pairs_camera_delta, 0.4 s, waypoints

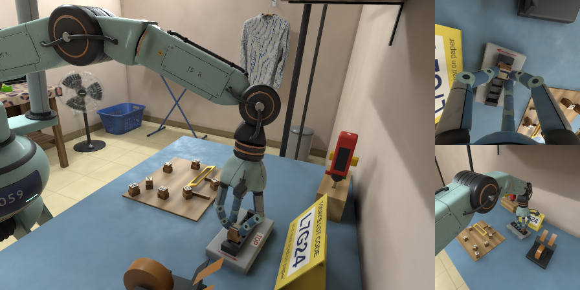R 34 163 544, -17 95 27, -75 -31 59, 14, tips 0 -25 147, 7 6 147, -8 8 148. Base. Camera 442, 5 -91 -40

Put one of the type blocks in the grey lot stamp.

position x=-1 y=+7 z=+3 rotation rx=+0.1 ry=-0.2 rz=-0.7 grip=-13 thumb thumb_x=+0 thumb_y=+7 thumb_z=-2 index index_x=-4 index_y=-8 index_z=-3 middle middle_x=+1 middle_y=-1 middle_z=-1 | base forward=+0 left=-1 turn_left=+0.0
